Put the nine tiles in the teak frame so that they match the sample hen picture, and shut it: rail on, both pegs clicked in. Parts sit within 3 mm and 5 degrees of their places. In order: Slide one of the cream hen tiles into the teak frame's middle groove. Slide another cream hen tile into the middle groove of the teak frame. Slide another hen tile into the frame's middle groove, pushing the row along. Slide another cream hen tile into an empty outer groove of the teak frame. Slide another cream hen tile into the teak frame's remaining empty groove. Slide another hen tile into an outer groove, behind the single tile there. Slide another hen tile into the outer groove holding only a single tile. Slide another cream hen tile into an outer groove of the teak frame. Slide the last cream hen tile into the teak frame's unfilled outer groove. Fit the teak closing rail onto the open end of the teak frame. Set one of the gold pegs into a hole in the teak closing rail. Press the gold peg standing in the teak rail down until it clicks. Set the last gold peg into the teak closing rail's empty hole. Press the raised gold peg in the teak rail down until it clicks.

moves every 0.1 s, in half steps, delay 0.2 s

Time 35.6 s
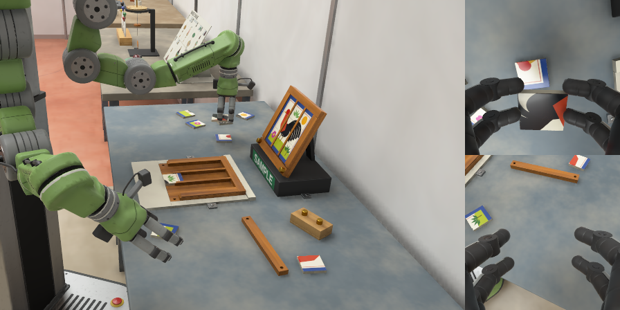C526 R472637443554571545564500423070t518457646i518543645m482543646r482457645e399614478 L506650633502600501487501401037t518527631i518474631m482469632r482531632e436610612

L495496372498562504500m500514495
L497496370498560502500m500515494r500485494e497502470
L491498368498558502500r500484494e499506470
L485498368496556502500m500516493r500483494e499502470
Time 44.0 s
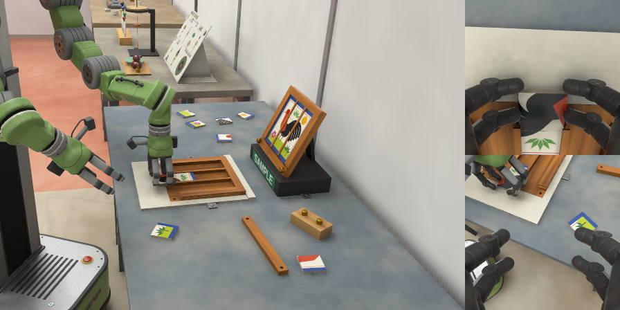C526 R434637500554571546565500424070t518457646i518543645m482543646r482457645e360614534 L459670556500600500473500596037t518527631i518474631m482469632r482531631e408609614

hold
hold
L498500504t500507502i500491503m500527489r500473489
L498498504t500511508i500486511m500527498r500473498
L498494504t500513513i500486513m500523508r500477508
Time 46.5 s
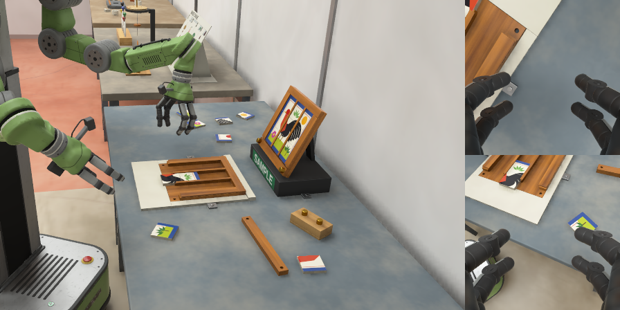C526 R434637500554571546565500424070t518457646i518543645m482543646r482457645e360614534 L465649610487597481422501563069t518543645i518457645m482457645r482543645e402605645

L505500634486452508500
L505502634484452508500
L505502636482450506500e492502548
L505506634482448504500e490508548
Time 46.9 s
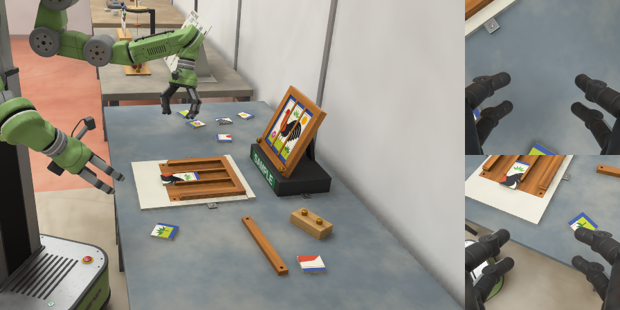C526 R434637500554571546565500424070t518457646i518543645m482543646r482457645e360614534 L466648639490594466405501531069t518543645i518457645m482457645r482543645e397604657

L505510634482446502500e490510546
L505512632482444498500e488514546
L503516628480442496500
L501522614480440494500
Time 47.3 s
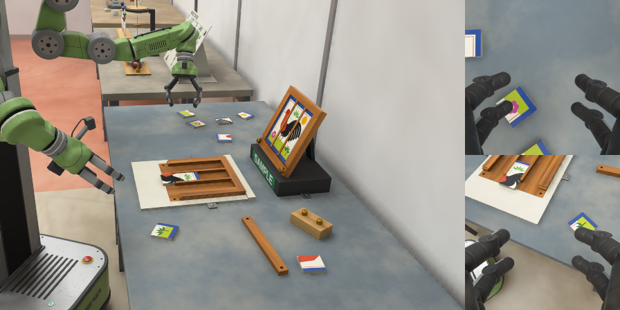C526 R434637500554571546565500424070t518457646i518543645m482543646r482457645e361614534 L468650667504587451400500492069t518543645i518457645m482457645r482543645e395605668

L499528596482440492500
L499528564486450492500
L498524536492462492500
L498514514496478494500
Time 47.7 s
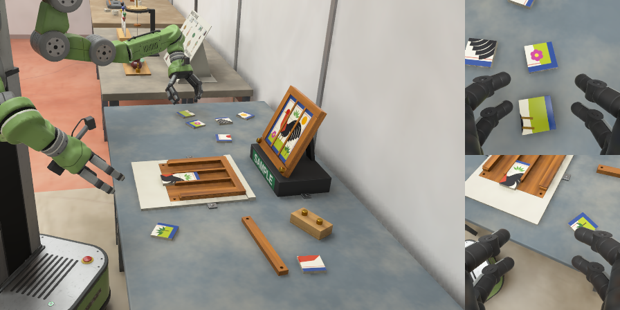C526 R434637501554571546565500424070t518457646i518543645m482543646r482457645e361615534 L469655690530578445413499451069t518543645i518457645m482457645r482543645e391609676

hold
hold
L500500500
L500502500
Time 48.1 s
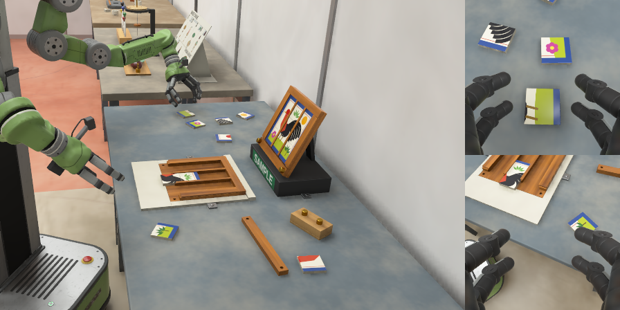C526 R434637500554571546565500424070t518457646i518543645m482543646r482457645e361615534 L470657693540575447420500440069t518543645i518457645m482457645r482543645e387613675

L500514496
L500526492
L500534492
L500534494502502500500
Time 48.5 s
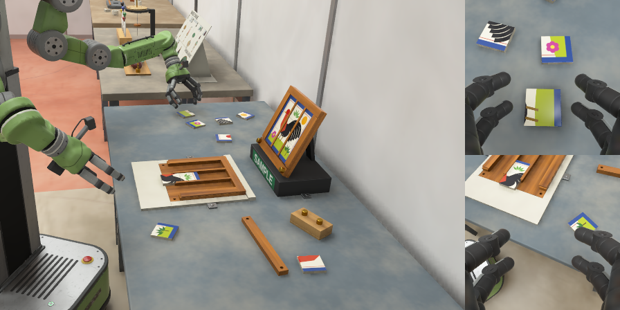C526 R434637501554571546565500424070t518457646i518543645m482543646r482457645e361615534 L470659693540575447420500440069t518543645i518457645m482457645r482543645e387613675

L500530496
L498522500500500500500
L498516500
L498514500
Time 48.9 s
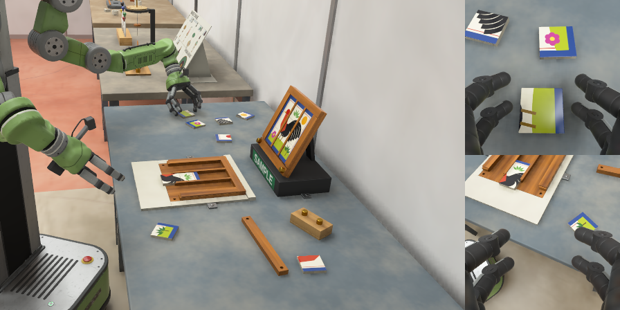C526 R434637501554571546565500424070t518457646i518543645m482543646r482457645e361615534 L470666691539576448419500441069t518543645i518457645m482457645r482543645e387616675

L496514500
hold
hold
hold
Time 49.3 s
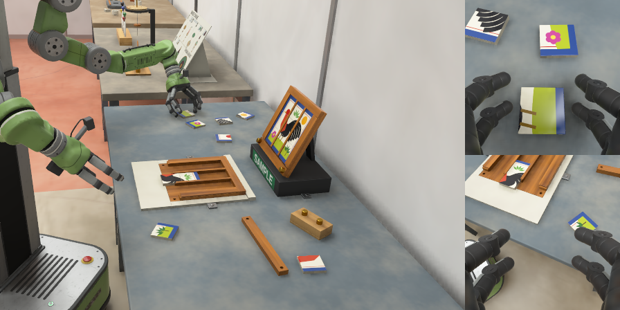C526 R434637500554571546565500424070t518457646i518543645m482543646r482457645e361615534 L470667691539575447420501441069t518543645i518457645m482457645r482543645e387617675

Lt500495494i500505493m500506493r500493493
L496514500t500491489i500511485m500511486r500488486
Lt500488487i500511487m500513487r500486487
Lt500491491i500509492m500511492r500490492
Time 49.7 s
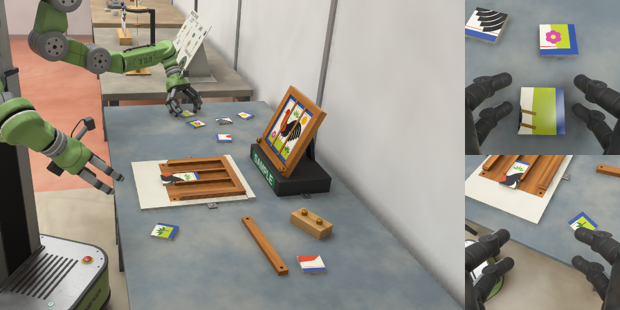C526 R434637500554571546565500424070t518457646i518543645m482543646r482457645e361615534 L470668691539576447419500441062t518539642i518461641m482460641r482540641e387617675

Lt500495496i500503498m500498503r500502502
Li500503499m500497504
Lt500499500i500501500m500499501r500500501
Lt500504506i500504499m500506496r500494497
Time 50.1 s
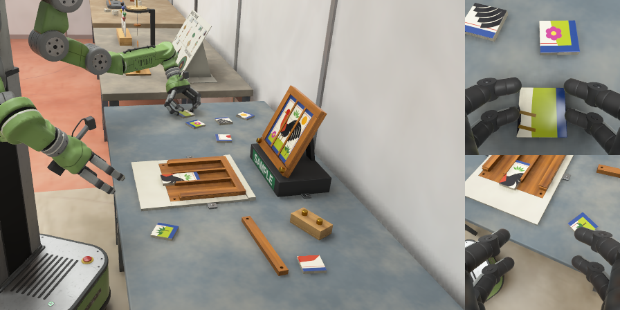C526 R434637501554571546565500424070t518457646i518543645m482543646r482457645e361615534 L470669691539576447420500441040t518528631i518471631m482466634r482534633e387617675

Lt500502504i500510497m500516492r500484493
Lt500494496i500517494m500520491r500480491
Lt500493493i500513495m500516493r500483493
Lt500495495i500508497m500517493
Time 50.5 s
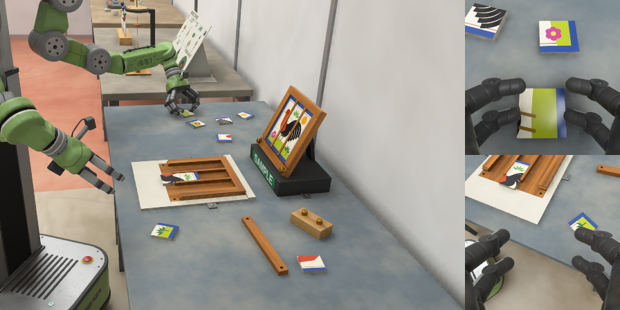C526 R434637501554571546565500424070t518457646i518543645m482543646r482457645e361615534 L470669691539576447420500441035t518530635i518478629m482469632r482531632e387617675

L498490500t500499499i500502500
L498472500t500501501i500500501m500516494
L500448486t500503502i500485506m500505499r500495499
L498430460500502500500i500485505m500506499r500494499
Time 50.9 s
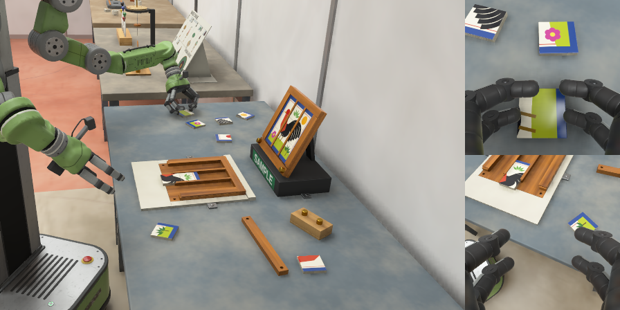C526 R434637501554571546565500424070t518457646i518543645m482543646r482457645e361615534 L470668691539576447419500441018t518523629i518489625m482469632r482531632e387617674

L507430428500506500500m500507498r500493498
L523444400500508500500m500508498r500492498
L535462382498510500500
L541474376498510500500m500509497r500491497
